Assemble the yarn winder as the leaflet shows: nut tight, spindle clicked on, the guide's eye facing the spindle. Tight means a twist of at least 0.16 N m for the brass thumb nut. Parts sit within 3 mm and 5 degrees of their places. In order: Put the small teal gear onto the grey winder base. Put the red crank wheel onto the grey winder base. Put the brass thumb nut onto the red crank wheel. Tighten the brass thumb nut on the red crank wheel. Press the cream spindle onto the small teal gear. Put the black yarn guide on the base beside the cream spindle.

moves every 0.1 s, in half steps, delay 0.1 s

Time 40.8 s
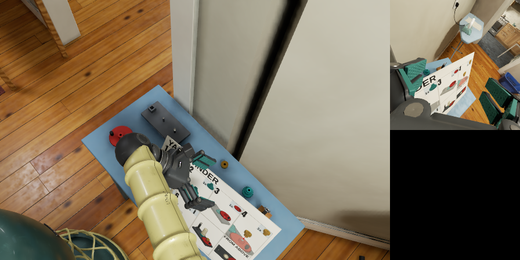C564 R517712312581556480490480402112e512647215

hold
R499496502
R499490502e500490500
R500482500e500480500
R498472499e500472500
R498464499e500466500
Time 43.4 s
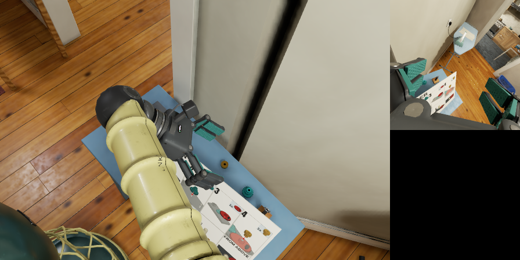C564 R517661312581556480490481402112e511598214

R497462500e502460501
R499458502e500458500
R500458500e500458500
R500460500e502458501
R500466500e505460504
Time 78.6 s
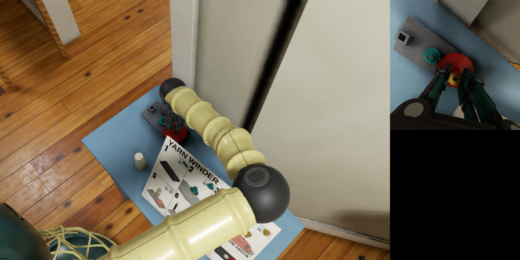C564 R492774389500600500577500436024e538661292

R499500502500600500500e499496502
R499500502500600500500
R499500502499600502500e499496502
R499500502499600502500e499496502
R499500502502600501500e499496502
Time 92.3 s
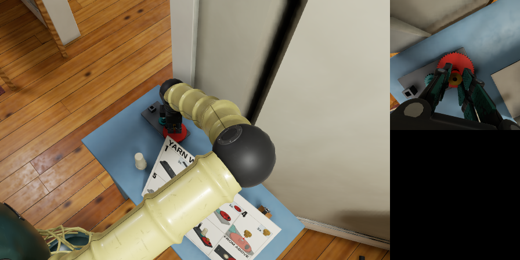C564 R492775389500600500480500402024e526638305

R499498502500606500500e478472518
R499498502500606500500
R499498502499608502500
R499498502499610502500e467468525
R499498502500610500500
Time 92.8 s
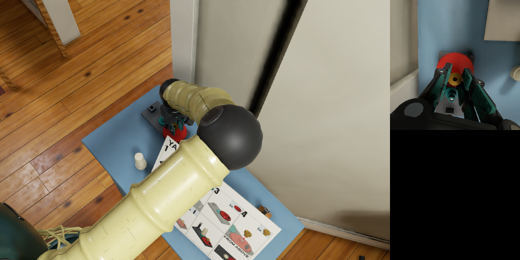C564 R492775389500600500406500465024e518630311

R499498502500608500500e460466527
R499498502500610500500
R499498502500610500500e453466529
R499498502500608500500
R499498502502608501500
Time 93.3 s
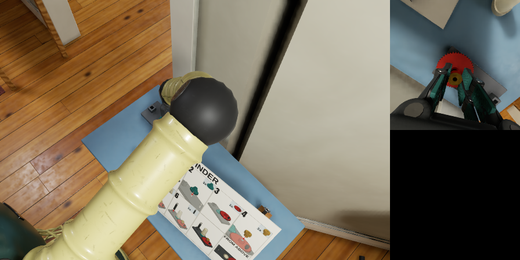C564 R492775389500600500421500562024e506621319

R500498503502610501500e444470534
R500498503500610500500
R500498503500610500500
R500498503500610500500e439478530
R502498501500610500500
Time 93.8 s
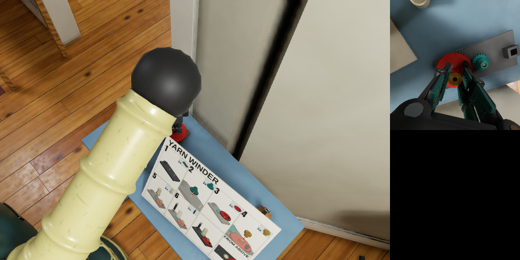C564 R492775389500600500513500599024e490614328

R502496501500608500500
R502496501501608498512e438486532
R502496501501582498500
R500498500500536500500
hold
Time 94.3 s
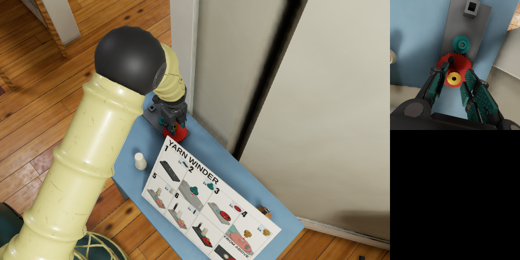C564 R492775390500600500579500562036e478611334

hold
R500500500498474499500
R497500500498432499500
R499500502500406500500e553510473
R501500498500398500500
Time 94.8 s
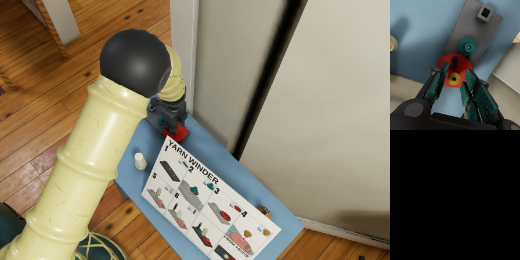C564 R492775390500600500546500589036e484612331

R501500498500398500500
R497500500500398500500e561518467
R497500500500398500500
R500500500500398500500e561526467
R501500498500398500500
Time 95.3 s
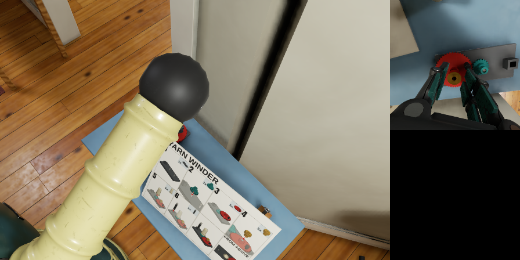C564 R492775390500600500453500588036e500617323

R500500500501398498500e556530466
R497500500501400498500
R498500499500398500500
R500500500500398500500e549536468
R500502500500398500500
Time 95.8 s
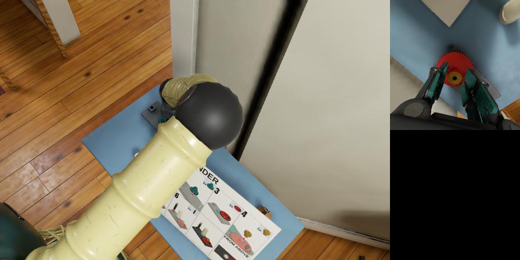C564 R492775390500600500401500511036e514626314

R500500500500400500500e540534473
R498500499501398498500e536534475
R498500499501398498500
R498500499500398500500e529534480
R500498500500398500500
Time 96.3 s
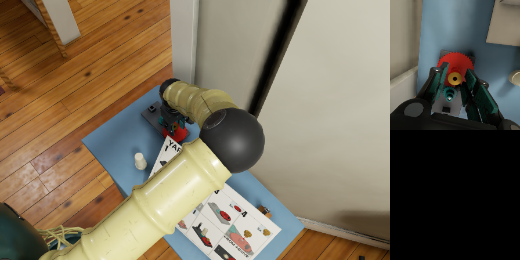C564 R492774389500600500434500425036e523635307

R500500500501398498500e522528482
R499500502501398498500
R497500500500398500500e520528485
R500500500500398500500e521528484
R500502500501398498500
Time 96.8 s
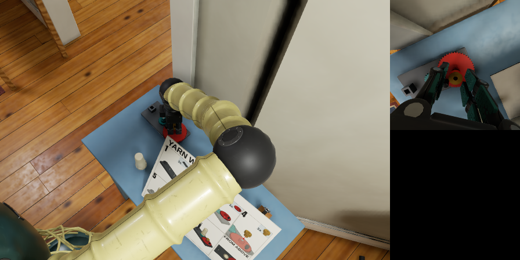C564 R492774390500600500523500403036e529642303

R500500500501398498500e514520486
R498498499498398499500
R498500499500424500500e510518490
R499498502500466500500
hold
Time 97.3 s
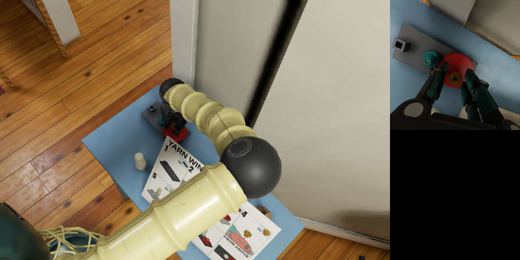C564 R492774389500600500582500443036e531646300

R499500502500500500476
hold
hold
hold
hold
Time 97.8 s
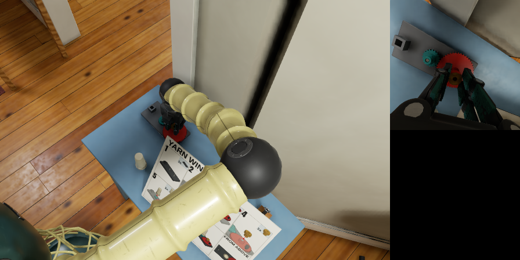C564 R492774389500600500582500443024e531646300

hold
R500500500500544500500
R500500500500588500500e491484508
R500500500500602500500
R500500500500604500500e488478508
R499500502500604500500
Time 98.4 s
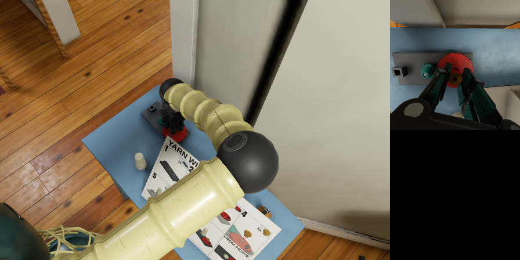C564 R492775389500600500525500403024e528642303

R499500502500604500500e484478513
R499500502500604500500
R500500500502606501500e480474515
R500500500500606500500
R499500502500604500500e475474521
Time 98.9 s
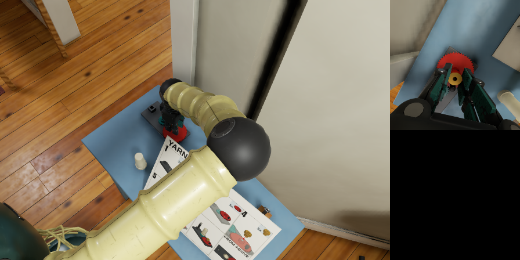C564 R492775389500600500433500426024e523635307

R499500502500604500500
R499500502500604500500
R499500502500604500500e464468525
R499500502499604502500
R499500502499604502500
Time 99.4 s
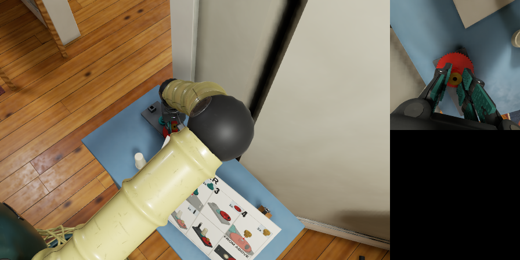C564 R492775389500600500401500514024e514626314

R499498502500604500500e455466530
R499498502500604500500
R500498503500604500500
R500498503500604500500e444470534
R500498503500606500500
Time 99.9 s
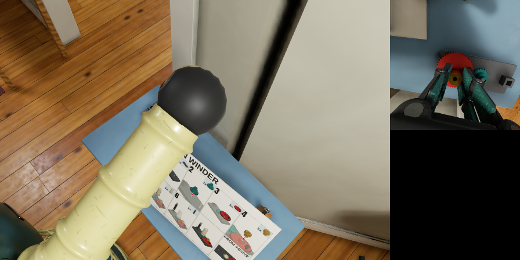C564 R492775389500600500457500590024e501618322

R502498501500604500500
R502498501500600500500e442478530
R502498501501582498500
R502498501501560498500e465490518
R502498501500532500500
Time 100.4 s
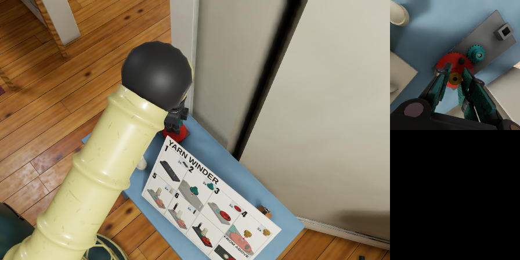C564 R492775389500600500536500593024e488613329

hold
hold
R502498501501514498500
R502498501501524498500
R500498503498518499500
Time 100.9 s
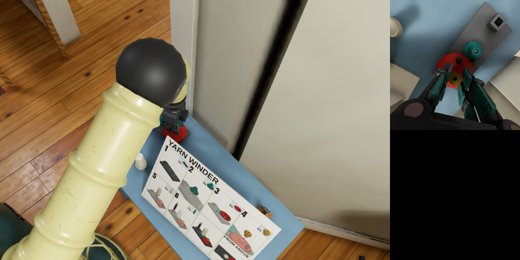C564 R492775389500600500548500588024e486613330

hold
hold
R502498501501524498500
R502498501503544500500
R502498501500532500500
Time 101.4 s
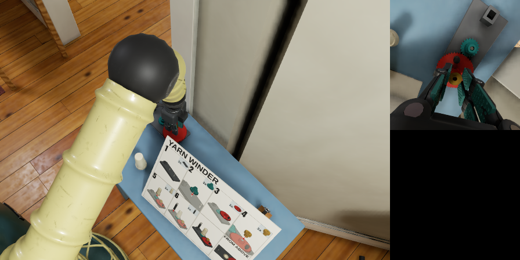C564 R492775389500600500564500577025e482612332

R502498501500512500500
hold
hold
R502498501501502498511
hold
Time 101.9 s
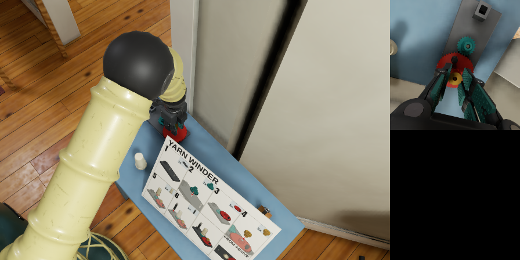C564 R492775389500600500567500574025e481612333

hold
hold
R497486500500502500500
R497464500502506501500
R487438500508518506524e512454460
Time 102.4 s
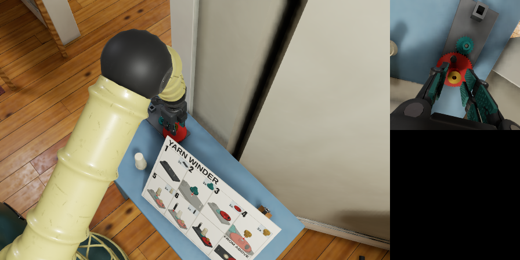C564 R492771390500600501569499572036e480609331

R470418499513532513500e516436443
R455408494517542514500e504424436
R445410488521550515500e492420434
R437418479524554515500e478420435
R436422468527558512500e464420437
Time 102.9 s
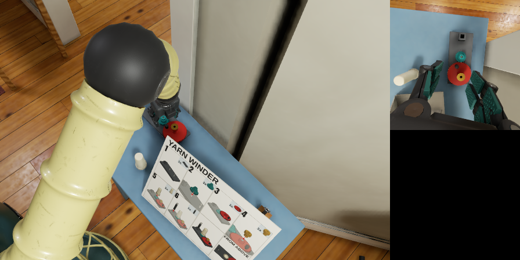C564 R480749387493598520592499539060e479589315

R436432455529562508500e447422441
R436442442532566508500e437428451
R443466430532568503500e451450465
R457494420528570497500e488482483
R470532416525568495500e538526510
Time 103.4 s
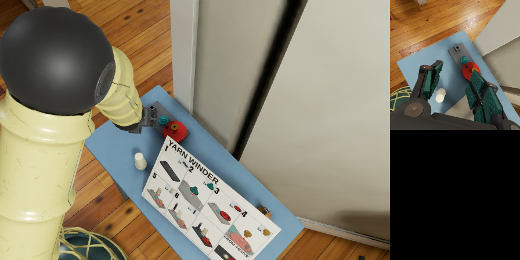C564 R464737372510588547598500478060e467574304

R484564425519554492500e562568551
R491584451514538493500e556594580
R493592474509528495500e542606591
R495582488505518497500e540600574
R496564492504510498500e554588544
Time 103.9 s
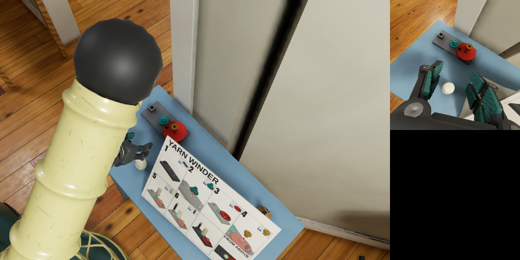C564 R462757359532581550584500445060e480596321

R499540494e550564518
R501518498e527530504
Re506508499
hold
hold
